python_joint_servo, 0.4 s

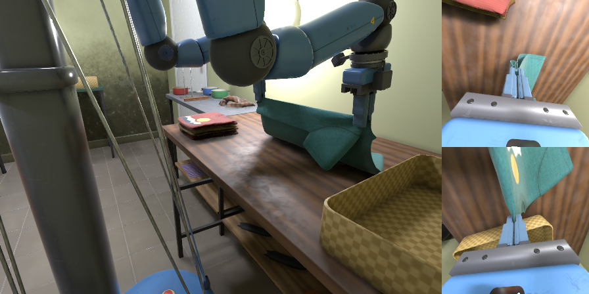R joints -2 7 101 0 -101 93, 505 -199 165, 13 0 -99, 99 -1 13, 6. L joints -3 8 100 0 -101 -87, 507 196 164, 13 0 -99, 99 0 13, 5. Torso joints 792. Base. Camera -56 -548 324, 44 82 -35, 88 -48 -2
right.servo_j([-0.043, 0.128, 1.767, -0.008, -1.761, 1.622])
right.gripper.move(0.006)
left.servo_j([-0.049, 0.138, 1.751, -0.005, -1.764, -1.522])
left.gripper.move(0.005)
torso.move(0.792)
base.move(0.000, 0.000, 0.000)

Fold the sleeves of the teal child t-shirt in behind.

right.servo_j([-0.041, 0.145, 1.801, -0.007, -1.780, 1.620])
right.gripper.move(0.007)
left.servo_j([-0.052, 0.151, 1.790, -0.011, -1.777, -1.522])
left.gripper.move(0.007)
